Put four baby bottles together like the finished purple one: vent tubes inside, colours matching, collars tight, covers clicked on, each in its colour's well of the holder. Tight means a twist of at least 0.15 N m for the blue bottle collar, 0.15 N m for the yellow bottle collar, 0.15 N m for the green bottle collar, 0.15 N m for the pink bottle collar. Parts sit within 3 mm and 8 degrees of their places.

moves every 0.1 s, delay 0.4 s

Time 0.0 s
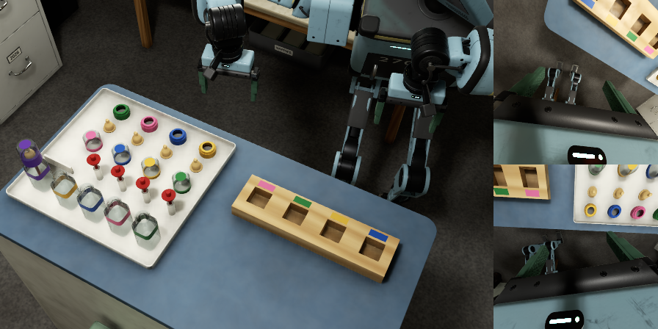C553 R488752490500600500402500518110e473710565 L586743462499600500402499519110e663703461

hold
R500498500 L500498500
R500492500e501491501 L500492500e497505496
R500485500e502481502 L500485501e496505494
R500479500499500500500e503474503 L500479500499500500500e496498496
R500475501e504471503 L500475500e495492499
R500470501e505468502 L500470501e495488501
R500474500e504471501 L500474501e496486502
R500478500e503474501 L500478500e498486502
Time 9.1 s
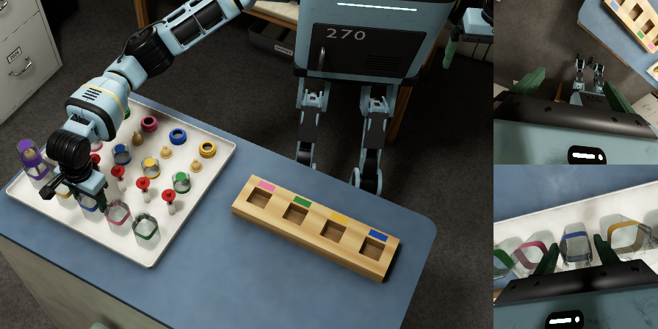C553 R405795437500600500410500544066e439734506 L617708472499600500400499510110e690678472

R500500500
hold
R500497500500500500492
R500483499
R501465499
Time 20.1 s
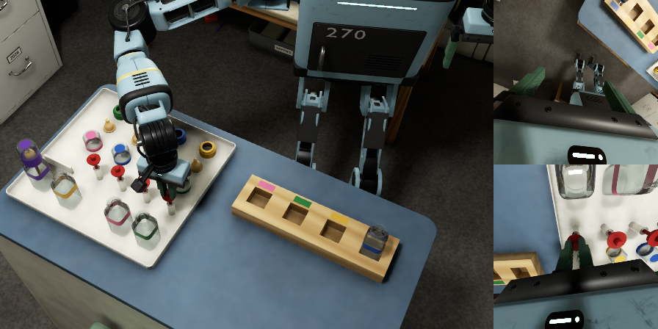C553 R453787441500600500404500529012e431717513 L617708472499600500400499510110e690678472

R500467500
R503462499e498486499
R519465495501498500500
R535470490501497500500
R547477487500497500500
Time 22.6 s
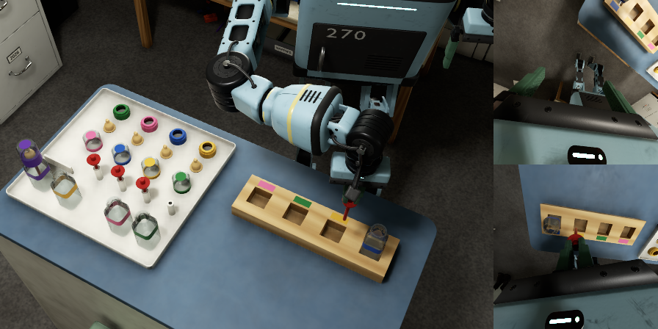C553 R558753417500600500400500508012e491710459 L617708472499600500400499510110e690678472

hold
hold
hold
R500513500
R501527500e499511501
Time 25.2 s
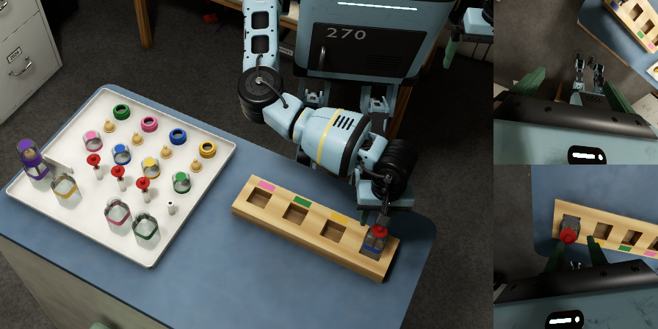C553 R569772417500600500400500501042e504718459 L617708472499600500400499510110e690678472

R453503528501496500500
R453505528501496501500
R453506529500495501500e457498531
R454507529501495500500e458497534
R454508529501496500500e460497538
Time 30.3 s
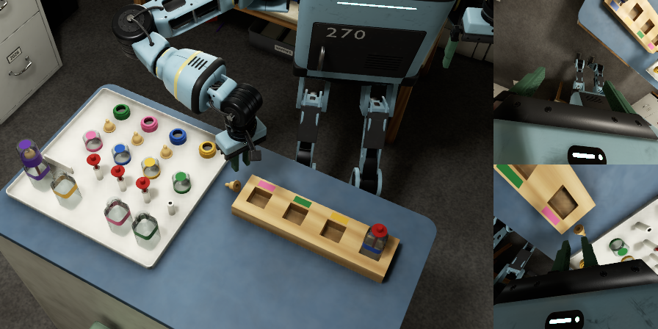C553 R496781460500600500419500441022e435718505 L617708472499600500400499510110e690678472

R498505501497494497524
R495510502494487493500
R492514504493484491500
R490517504492484491500
R490519505492485491500
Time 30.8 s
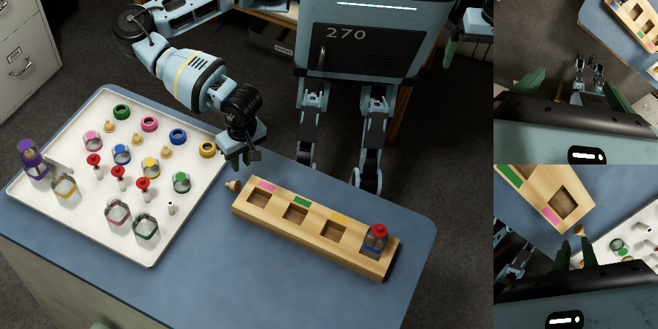C553 R496781460500600500419500441022e435718505 L617708472499600500400499510110e690678472

R490519505493485492500
R492518505493485492500
R494516504493485491500
R496513503494488493500
R497510502495492495500
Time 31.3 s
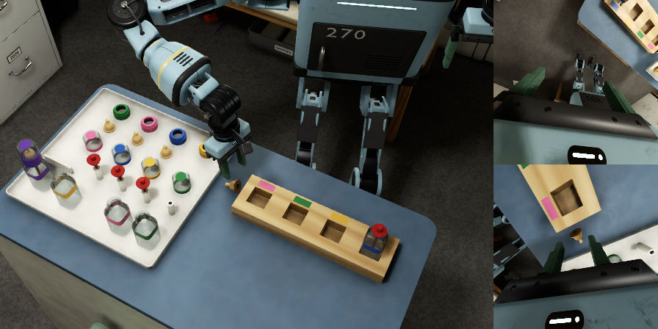C553 R492789461517598490438503422046e429717519 L617708472499600500400499510110e690678472

R499506501
R500502500500498499500
R501500499500499500500
hold
hold
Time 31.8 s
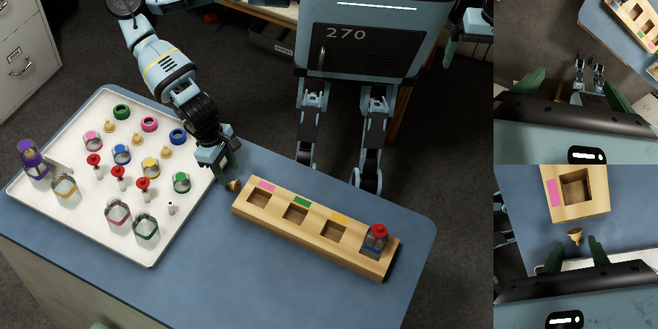C553 R489797463534593485458500409046e427716527 L617708472499600500400499510110e690678472

R502508500
R503516499
R505519498
R505518497
R505514498500499500500
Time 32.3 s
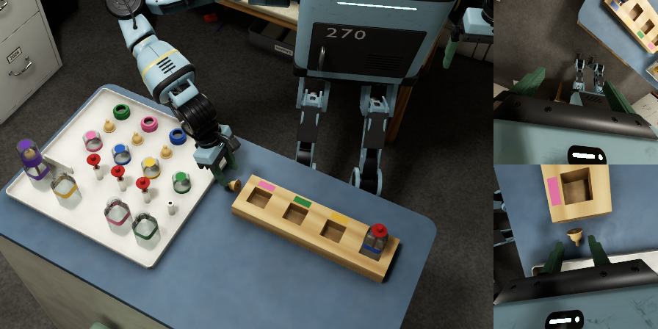C553 R489798463534593485460500409046e427716527 L617708472499600500400499510110e690678472

R503509499
R501504500
R500501500
hold
R500500500500500500475
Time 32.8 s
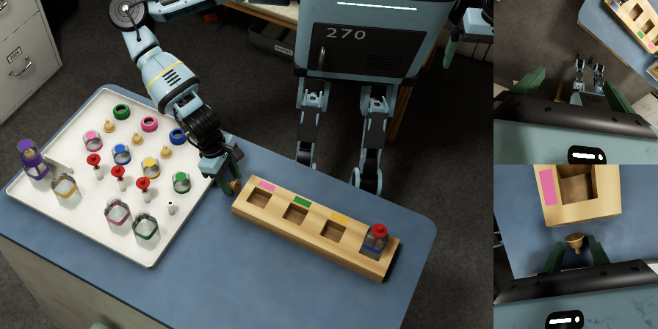C553 R491806462534593485460500408046e429721523 L617708472499600500400499510110e690678472

hold
hold
hold
R500498499
R500489499500500500497
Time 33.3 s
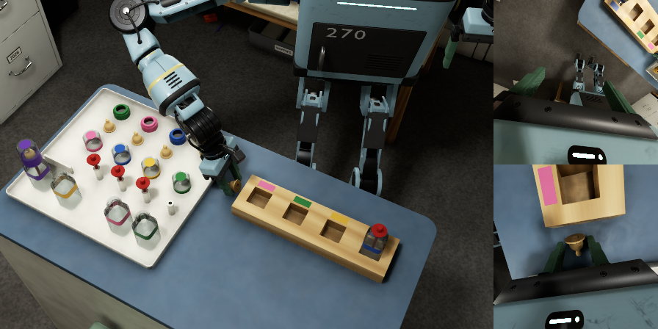C553 R492808462534593485460500408036e429722523 L617708472499600500400499510110e690678472

R500479500
R500476501
R500479500
R500487499
hold
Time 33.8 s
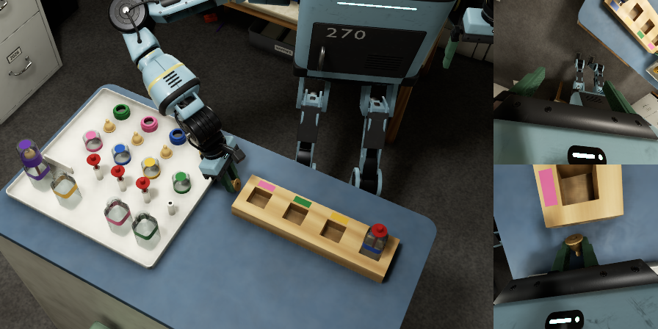C553 R492806461534593485460500408023e429721523 L617708472499600500400499510110e690678472

R500500500
hold
R500499500499500501500
R500493498495496505500
R500485495492492509500
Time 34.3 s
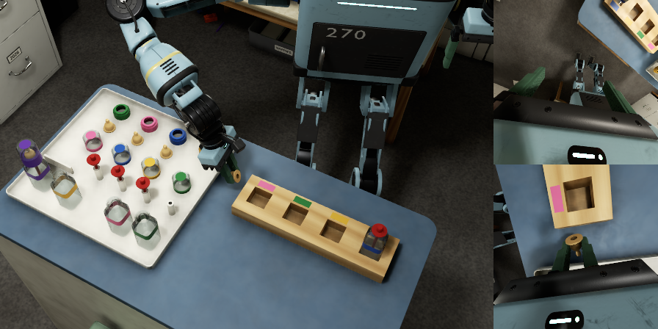C553 R492797462534593485460500408022e428717525 L617708472499600500400499510110e690678472

R503480491490491511500
R506478488489490512500e501496491
R509479485489490512500
R512481482490490512500
R513483480490490512500
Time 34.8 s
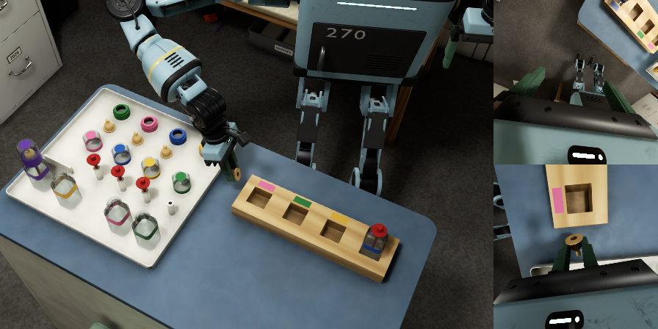C553 R492793460527594479468488406022e428717526 L617708472499600500400499510110e690678472

R514485480489490511500
R515486479489491511500
R516487479489491512500
R517488479489490512500
R517489480490490512500
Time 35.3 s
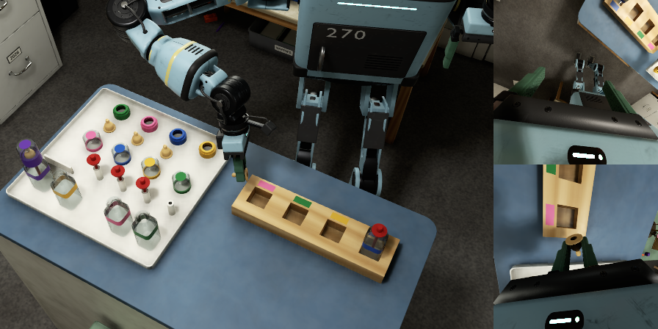C553 R498782451512592463492464407022e430717517 L617708472499600500400499510110e690678472

R518490480490491512500
R519490480489491511500
R520490480489490511500e515503475
R520491481489490512500
R521491482489490512500
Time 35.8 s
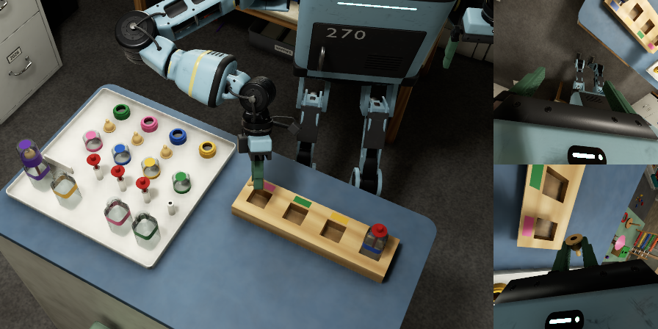C553 R507776440502584446518446418022e436721504 L617708472499600500400499510110e690678472

R522492482490490511500
R522492483490490512500
R523492484489491512500
R524493484489491511500
R524494485489490511500
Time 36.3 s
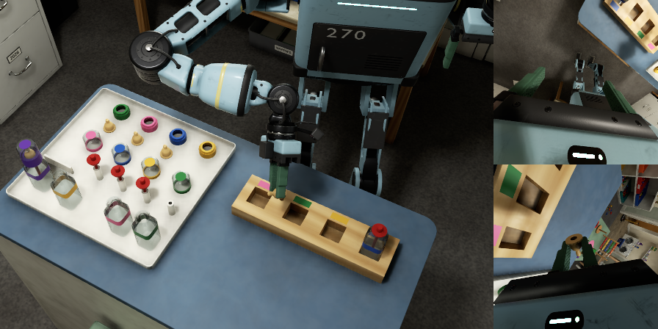C553 R519771430497570429544437436022e445724491 L617708472499600500400499510110e690678472

R525494486489490512500
R526494487489490512500e521499482
R527494488489490512500e521497483
R527495489490490511500
R527496491490490511500
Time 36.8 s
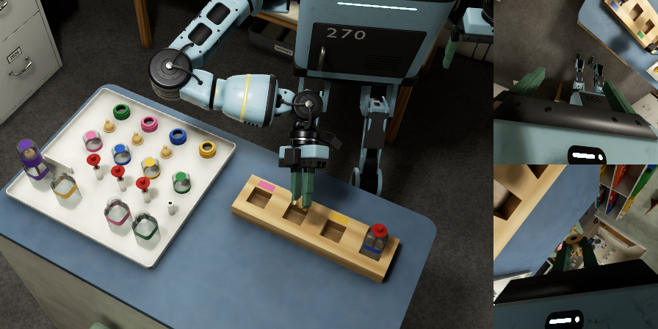C553 R532767422498553415568438460022e456726480 L617708472499600500400499510110e690678472

R527497491489490512500
R528497492489490512500
R529497493490490511500
R529498494490490511500e522498488
R529499495489491511500e522497488
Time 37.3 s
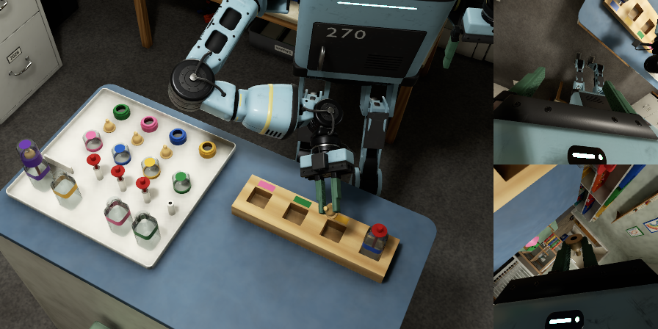C553 R547764416506534406585449487022e468726472 L617708472499600500400499510110e690678472

R529500496489490512500
R529502497490490512500
R527504498490490511500
R524506499489490511500
R517507499489490512500
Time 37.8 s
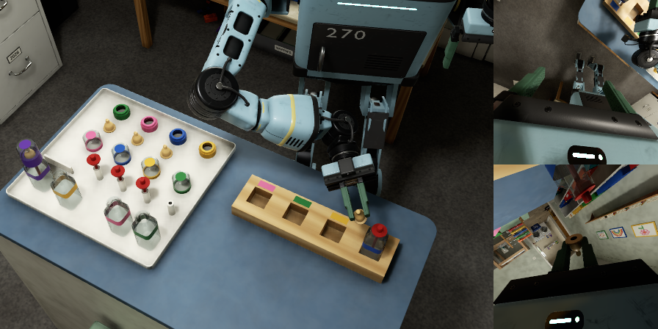C553 R563763413518516403594468512022e480726466 L617708472499600500400499510110e690678472

R510507500491491511500
R505504500494494507500
hold
hold
hold
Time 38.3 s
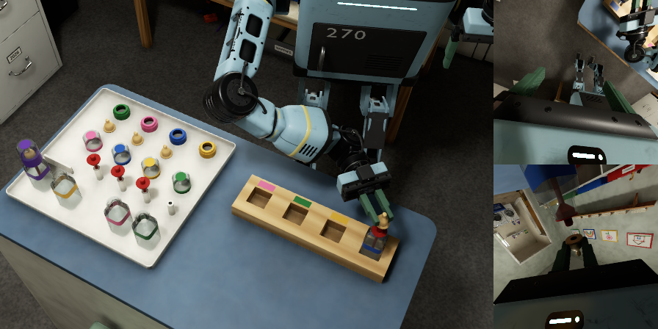C553 R575766412534502406594494534022e490726463 L617708472499600500400499510110e690678472

R498505501501500498500
R497510501502500498500
R498511501502500499500e502504501
R500509501e504503500
R501509500
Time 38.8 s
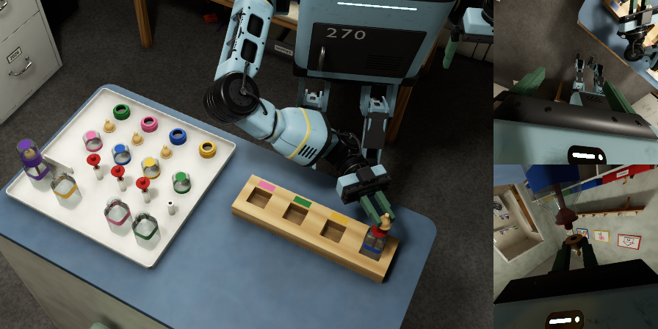C553 R576767412538500407593498538022e490726463 L617708472499600500400499510110e690678472

R500509500
R500508500
R500511501
hold
hold
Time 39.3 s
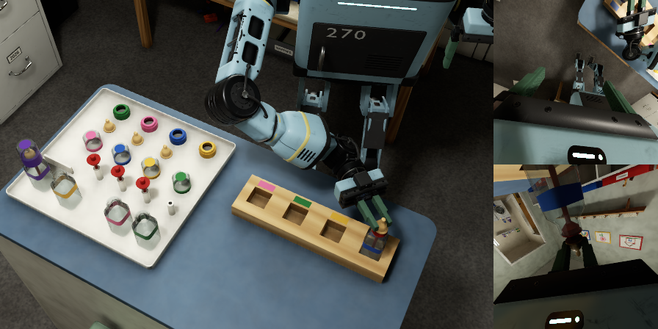C553 R575772413538501407593496537022e491728463 L617708472499600500400499510110e690678472

hold
hold
R500500500
hold
R500500500500500500521
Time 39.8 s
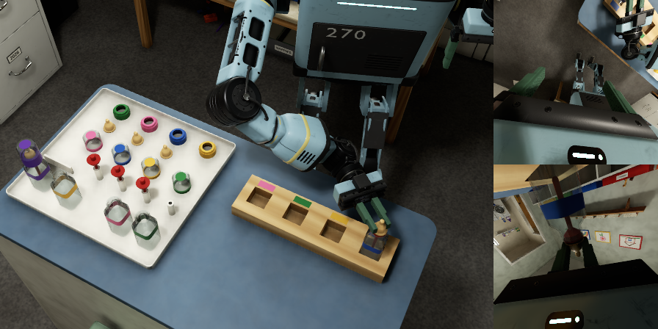C553 R575775413538501407593496537023e491730464 L617708472499600500400499510110e690678472

hold
R500500500
hold
R499500500
R493496509
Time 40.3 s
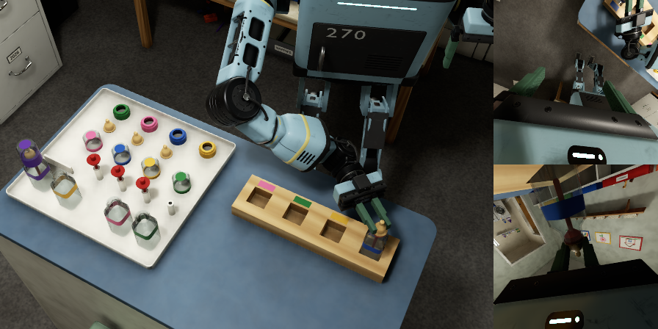C553 R575775413538501407593496538031e491730464 L617708472499600500400499510110e690678472

R484491520501501500500
R473490524506504498500e474489505
R464492522513507497518e468485508
R458495519516508497500e463485511
R455498517517509497500e461485514
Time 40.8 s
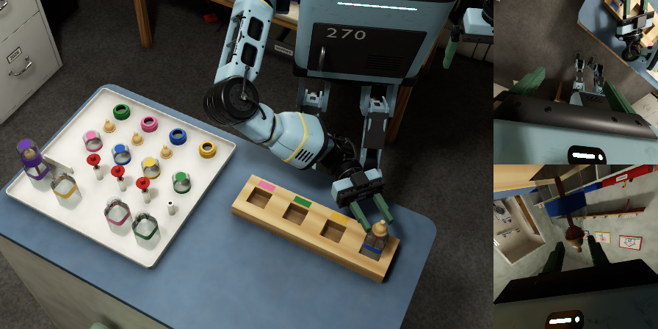C553 R573774416537501407593496537045e490730464 L617708472499600500400499510110e690678472

R454501515517509497500e462484517
R453500514516509497500e462482520
R453502514517509497500e463481523
R453503514517509497500e464480526
R454502515517509497500e465479528
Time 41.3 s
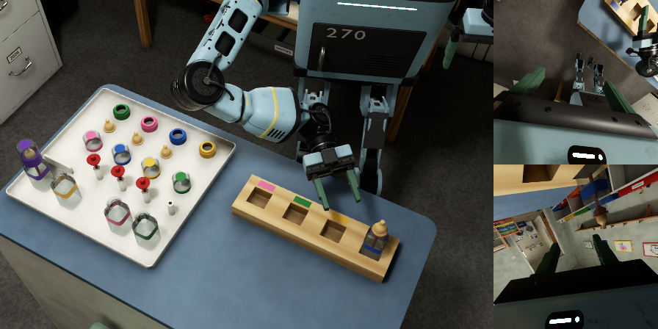C553 R551771426525525406596485522063e472723469 L617708472499600500400499510110e690678472

R454504517517509497500e467480531
R454505518517509497500e469481535
R455505519517509497500e471481538
R456506522517509497500e473487542
R457506524517509497500e475494546
